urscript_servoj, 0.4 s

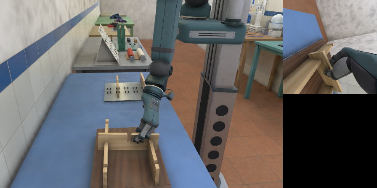R joints -66 65 103 -35 -45, 306 522 94, 50 9 -86, -18 98 -1, 5, tips 15 36 124, 21 56 125, 4 55 125. Torso joints 839. Base. Camera 293 1107 507, 1 -91 -41, -100 -2 2
servoj([-1.1540, 1.1426, 1.7959, -0.6042, -0.7858])
rq_move(243)
set_thumb([0.015, 0.036, 0.124])
set_index([0.021, 0.056, 0.125])
set_middle([0.004, 0.055, 0.125])
set_torso([0.839])
set_base([0.000, 0.000, 0.0000])

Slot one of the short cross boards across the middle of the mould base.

servoj([-1.1535, 1.1392, 1.8044, -0.6090, -0.7861])
rq_move(255)
set_thumb([0.016, 0.053, 0.117])
set_index([0.020, 0.045, 0.121])
set_middle([0.005, 0.049, 0.122])
set_base([0.000, 0.000, 0.0005])
